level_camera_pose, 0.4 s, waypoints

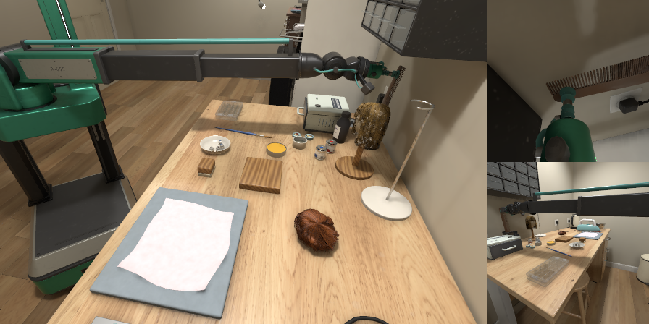R 464 218 769, 99 8 -8, -8 99 8, 0. Camera 1190, 2 58 81, 100 -3 0
R616554442599508492492599508000

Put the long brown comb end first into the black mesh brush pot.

R620569442599515491486599508000
